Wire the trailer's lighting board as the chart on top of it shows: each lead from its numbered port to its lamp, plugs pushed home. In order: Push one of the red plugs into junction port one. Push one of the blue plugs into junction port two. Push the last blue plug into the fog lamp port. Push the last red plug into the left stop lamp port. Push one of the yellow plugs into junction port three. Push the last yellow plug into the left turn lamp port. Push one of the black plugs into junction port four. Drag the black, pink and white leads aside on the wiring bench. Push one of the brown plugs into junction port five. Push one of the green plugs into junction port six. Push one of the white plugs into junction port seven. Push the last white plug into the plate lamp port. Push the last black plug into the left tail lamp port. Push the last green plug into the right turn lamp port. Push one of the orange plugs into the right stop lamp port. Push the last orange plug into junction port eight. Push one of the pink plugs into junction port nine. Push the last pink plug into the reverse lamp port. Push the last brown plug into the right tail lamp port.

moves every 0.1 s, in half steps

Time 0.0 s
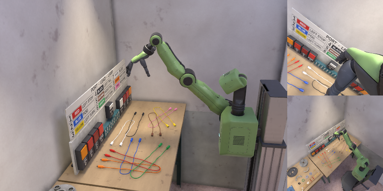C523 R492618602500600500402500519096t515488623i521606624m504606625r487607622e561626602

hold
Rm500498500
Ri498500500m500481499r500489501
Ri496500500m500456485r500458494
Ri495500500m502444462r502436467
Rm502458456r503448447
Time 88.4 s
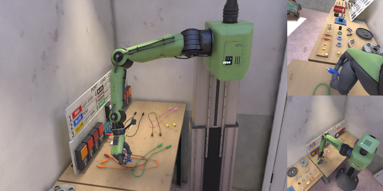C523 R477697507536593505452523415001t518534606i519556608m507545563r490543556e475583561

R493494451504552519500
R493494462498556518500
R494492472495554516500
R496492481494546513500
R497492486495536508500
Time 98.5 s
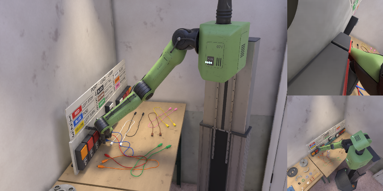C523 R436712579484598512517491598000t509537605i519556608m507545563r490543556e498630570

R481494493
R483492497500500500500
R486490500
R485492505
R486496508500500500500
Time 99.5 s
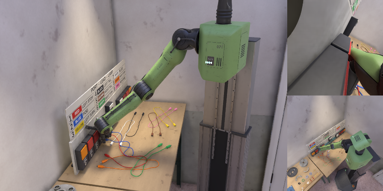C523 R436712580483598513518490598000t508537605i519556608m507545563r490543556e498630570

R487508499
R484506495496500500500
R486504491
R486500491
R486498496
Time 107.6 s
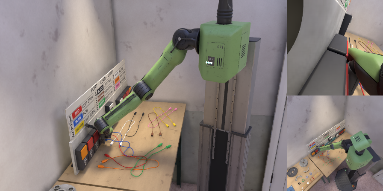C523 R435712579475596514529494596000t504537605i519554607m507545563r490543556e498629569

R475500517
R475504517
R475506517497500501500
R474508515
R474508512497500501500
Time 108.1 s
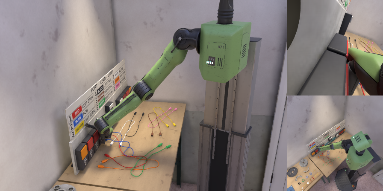C523 R435712580474596513529494596000t504537605i520553606m507545563r490543556e498629568

R473506509
R472504506
R474502507
R475498510
hold
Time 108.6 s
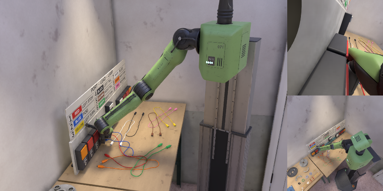C523 R435712580474596513529495595000t504537605i520553606m507545563r490543556e498629569

hold
R496504502500500500500
R518508497503500499500
R529510495
R529504492t514514491i502487490
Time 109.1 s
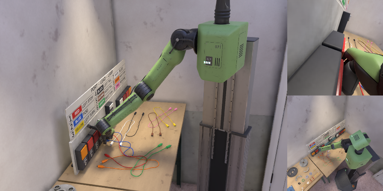C523 R437713579475596515529493595000t504537605i520553607m507545563r490543556e501631572

R524498492501500498500t514510494i501491493m500500499r500500499
R518498495t514507496i501493495
Rt512507496i500493495
hold
R500500500500500500500
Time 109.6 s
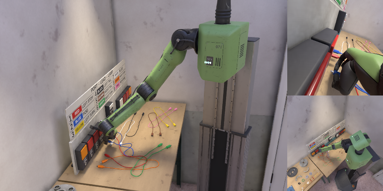C523 R441713578475596516529492595001t514535606i519557608m507545562r490543555e503633573

Rt502508495i502489493m500500501r500500501
hold
R500500500
Rt500508496
hold
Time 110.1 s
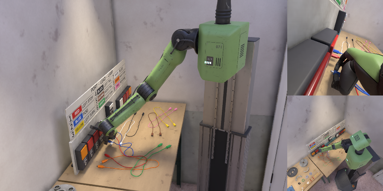C523 R441713578475596515529492595001t514535606i519557608m507545563r490543556e503633573

hold
hold
hold
R496500502495498511500
R490502505492496521500
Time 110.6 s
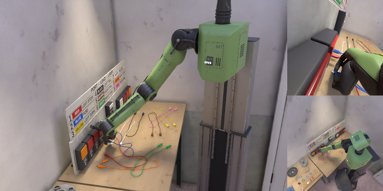C523 R440713578472595514529494596001t513535606i519557608m507545563r490543556e504633575

R487502506493496515500
R485500505
R487500501
R491500499
R493500500
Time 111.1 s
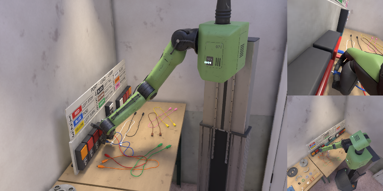C523 R437713579466593511527499596001t513535606i519557608m507545563r490543556e504632576

R494498501
R497496501
R494494499t501510495i502487491
R492492497t501512493i503485489
R492492497t502513492i503483487
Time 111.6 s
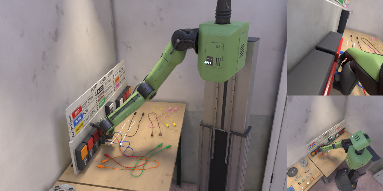C523 R436713580466593511527498596000t511536605i520557608m507545563r490543556e503632576

R490492496t503515491i502482486
R489494498t504517491i504479484
R488494497t504517490i504478482
R486494496499500502500
hold
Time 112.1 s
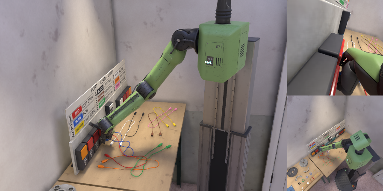C523 R435712580466593511528498596000t507537605i519557608m507545563r490543556e502631575

hold
hold
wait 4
R486492489
R483488485
R479486484t507515492i504479482
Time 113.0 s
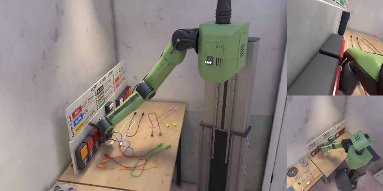C523 R435712580466593512528498596000t506537605i519557609m507545563r490543556e502631575

R475488484498498503500
R473486483t514518489i504480485
R472486485
hold
Rt512520487i506475482
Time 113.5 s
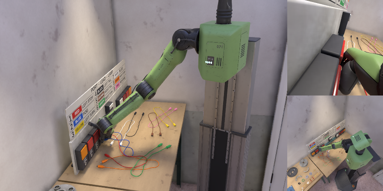C523 R434711579466593511528499596000t513538606i518559610m507545563r490543556e501631574

R473490490
hold
R475492491
R480496494499498502500t507520486i506473480
R484498495
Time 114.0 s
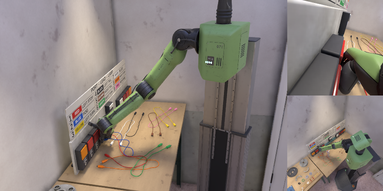C523 R434711579466593511528499596000t513538606i518559611m507545563r490543556e501631574

R480496494
R472492492
R469492493496498502500
R468492491
hold
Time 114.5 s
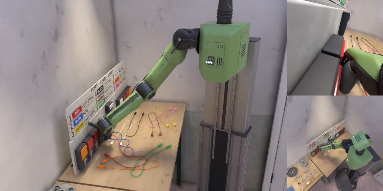C523 R434711579466594511529499596000t513539606i518560611m507545563r490543556e501631573

hold
R477496495
R483500497499498502500
R476496497499498502500
R470494495
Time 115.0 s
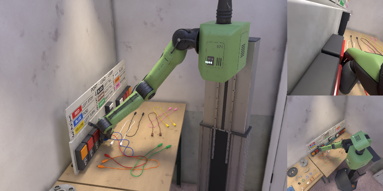C523 R434711579466593511529499596000t514539606i518560611m507545563r490543556e501631574

R467492496496496502500
R467492493
R466492490
R465492488
R466490490
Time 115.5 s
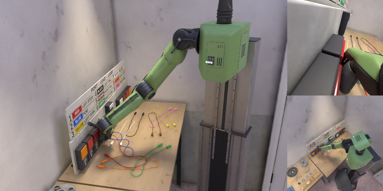C523 R434711579466594511529499596000t514539606i518560611m507545563r490543556e501631573

R466488490
R467486493498498503500
R467486496
R468486499500496504500
R468488501
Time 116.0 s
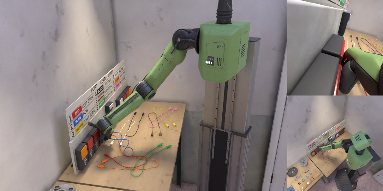C523 R434711579466593511528499596000t514539606i518560611m507545563r490543556e501631574

R468490501
R468494501499498502500
R468496501
R468498501496498502500
R468500499
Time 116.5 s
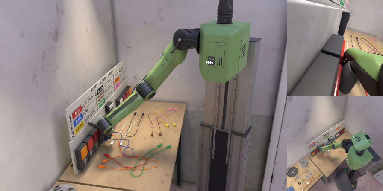C523 R434711579466593511529499596000t514539606i518560611m507545563r490543556e501631573

R467500496
R467500493496496502500
R467498493
R467496493
R467492496
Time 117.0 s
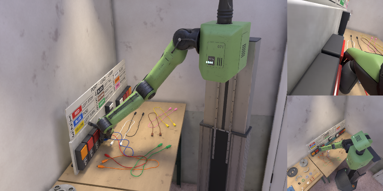C523 R434711579466593511529499596000t514539605i518560611m507545563r490543556e501631573

hold
hold
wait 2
R492502497499496502500
R516510501
R526512500501498498500
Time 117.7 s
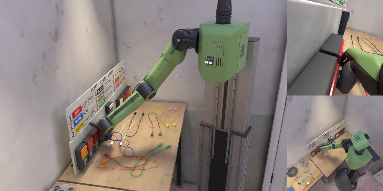C523 R435712579464593510527500596000t515538606i518559611m507545563r490543556e503632576

R528506496501500498500
R522498495t504518489i504477484
R517500499t504514492i504481487m500500499r500500499
R509500501t503510494i503484490
Rt503511494
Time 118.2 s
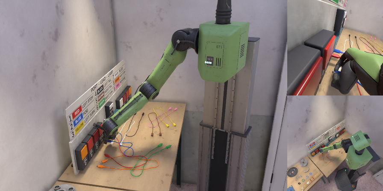C523 R440713578465593511527499596000t516537607i518558611m507545562r490543555e506633579

Ri503485491
hold
R501498498
hold
R500500500500500500500
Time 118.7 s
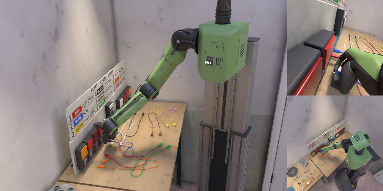C523 R440713578465593511527499596000t516536607i520557611m507545562r490543555e506633579

hold
R502498501
hold
hold
hold
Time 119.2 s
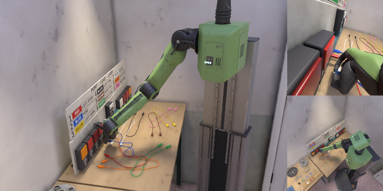C523 R441713578465593511527498596000t516536607i520556611m507545562r490543555e506633579

hold
hold
hold
R508496495504500490500
R514492492508500484500t503513493i501487492m500500501r500500501
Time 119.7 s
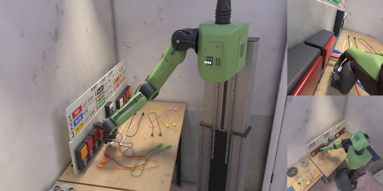C523 R442712578469594513527495596000t516536607i520556611m507545562r490543555e506633578

R517490492509502482500
R514490492507502481500
R503494495
R490498501
R486500503
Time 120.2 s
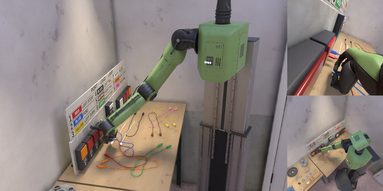C523 R443711577479596517527489596000t516536607i521557611m507545563r490543556e504633574

R486500503
R487498501
R487498501500500500500
R487498501
R488498500
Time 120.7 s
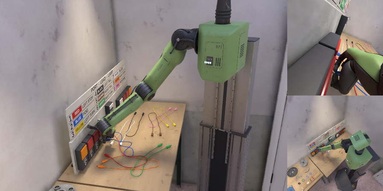C523 R439710578479596516527490596000t516536607i521557611m507545563r490543556e501631572

R493500500499500502500
hold
hold
hold
R499500502t503514492i500487492
R497500505
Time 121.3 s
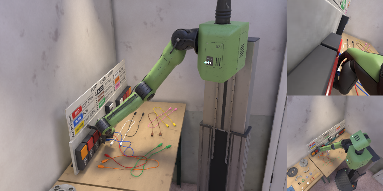C523 R438711578479596516527490596000t516536607i522556611m507545563r490543556e501631571

R493500503
R493500500
R494498501
R494498501500500500500
Rt506514491i497486490
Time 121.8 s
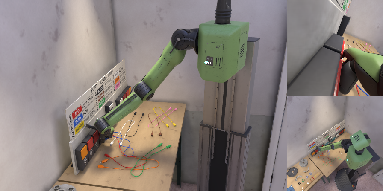C523 R437711579479596516528490596000t515538606i525555611m507545563r490543556e500631570

Rt506516489i497484488
Rt506515490i498484489
Rt502511494i503487492
Rt502513493i503486491
Rt502515491i503484489
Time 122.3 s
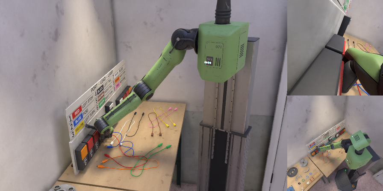C523 R437710579479596516527491596000t518541605i519550607m507545563r490543556e499630570

Rt503518488i504482486
Rt503519487i504482485
hold
Rt503517489i504484488m500501498r500501499
Rt502512492i503489491m500501497r500501498
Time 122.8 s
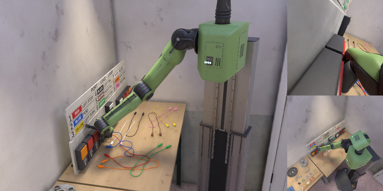C523 R437710579479596516527491596000t517542605i520550607m507545562r490544556e499630570

Rt502509494i503491493m500500498
Rt501503496i501498496m500499502r500499501
Rt500492500i499510500m500498505r500498505
Rt500485501i498519502m499498513r500498508
R500500500t500484503
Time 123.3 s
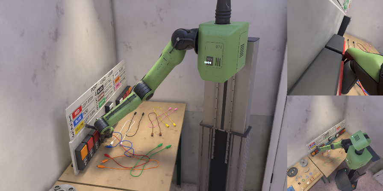C523 R437711579479596516527491596001t517535604i519559607m507544566r490542559e499630570

Rm500500508r500499506
Rt500496501i500503500r500499504
Ri500500499m500500501r500499503
Rt500501500i500499499r500499502
hold
Ri500499500
Rt500501500i500499500
hold
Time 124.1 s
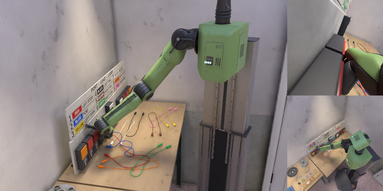C523 R437711579479596516527491596014t517527606i518567608m506543574r490540566e499630570

Rt500501500i500499500
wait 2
R501498498
R509484496503500499500
R519466493508498498500
R529444488511498497500
R538428484512498500500
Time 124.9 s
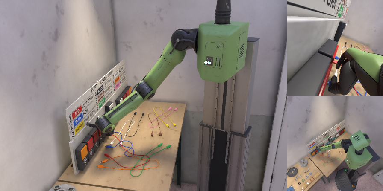C523 R440703577480596520526485595013t517527606i518567608m506543574r490540566e502631575

R538424484507488507500
R535432489501478513500
R532446499498474515500
R526460504498478515500
R516478505497488508500
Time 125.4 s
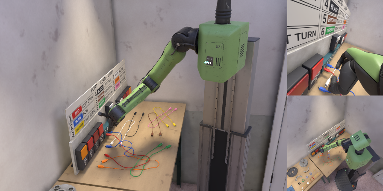C523 R449687575465592517511486598013t517527606i518567608m506543574r490540566e509629595

R504494500
R499502497500500500500
hold
hold
R502510501e500510500
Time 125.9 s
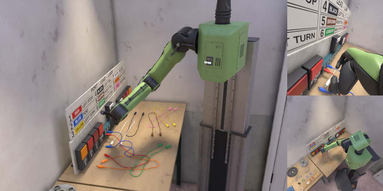C523 R449686575464592516509486599013t517527606i518567608m506543574r490540566e510628596

R502526501e500526500
R500538500e500538500
R498540499e500540500
R499532497e500534500
R501514498
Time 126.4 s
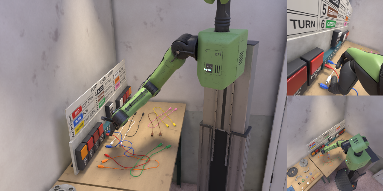C523 R449695575464592517509486599013t517527606i518567608m506543574r490540566e510637596

hold
hold
hold
hold
R504518512496492502500
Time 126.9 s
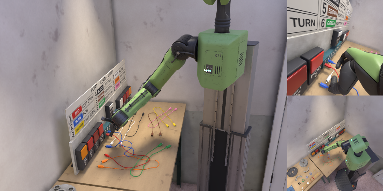C523 R449696575463592516509486599013t517527606i518567608m506543574r490540566e510637596

R508536524493486503500
R502550520493490500500
R494558510493496496500
R491552499494500494500
R492536497497500493500
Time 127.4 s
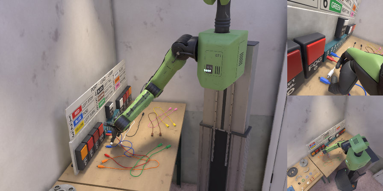C523 R449709578465593508503492600013t517527606i518567608m506543574r490540566e513639597

R497518498
hold
hold
hold
hold
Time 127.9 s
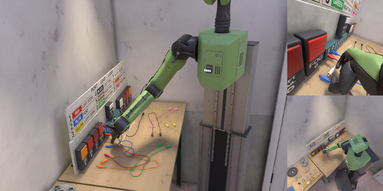C523 R449711578466594508502493600013t517527606i518567608m506543574r490540566e513639596

hold
R498500499
hold
hold
hold
R492504497499502502500
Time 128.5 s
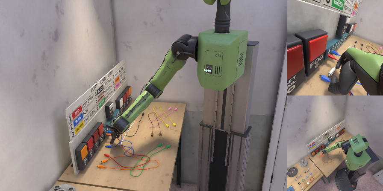C523 R448711578466594508502493600013t517527606i518567608m506543574r490540566e513639596

R484510499499504502500
R480512502499506502500
R478512501499506502500
R478514501497506501500
R480516502497506501500
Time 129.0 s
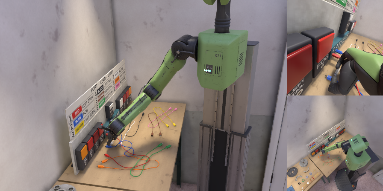C523 R443714578465594508508494600013t517527606i518567608m506543574r490540566e510641591

R485520502497506501500
R490522501498504499500
R497524501498504496500
R501526498499502494500
R498524499499502494500
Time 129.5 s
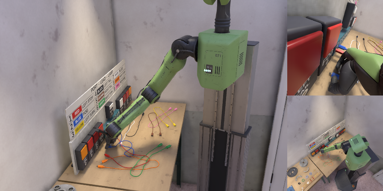C523 R441720579468595507512496599013t517527606i518567608m506543574r490540566e508642584

R494522501499502494500
R503516499500502496500
R513512499499500497500
R515506498
R515504498
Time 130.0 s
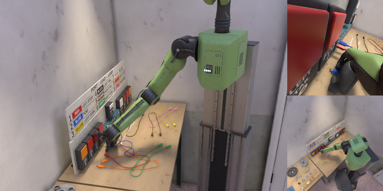C523 R442724578471596507512497599013t518527606i518567608m506543574r490540566e508643581

hold
R504504500t499500501
hold
Ri499499500
Rt500503501i500496501
